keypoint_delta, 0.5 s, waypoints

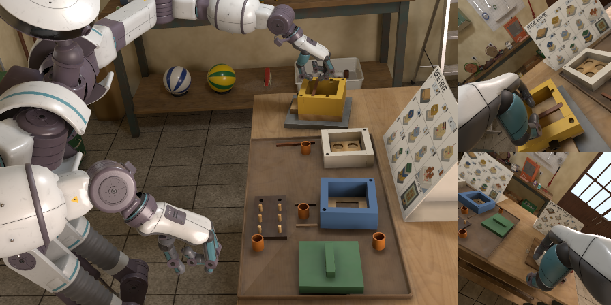R -149 773 732, -1 100 0, 100 1 -9, 21, tips 21 29 153, 23 86 155, 9 55 93. L 219 910 1715, 1 100 1, -98 1 21, 7, tips 24 -38 134, 27 -76 136, 9 -54 86. Base. Camera 1054, -6 57 82, 99 10 0

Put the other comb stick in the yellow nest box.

R500500500505500500496500500t500500500i500500500m500500500 L500492500504500498495501500t500499500i500499500m500500507 B500500500
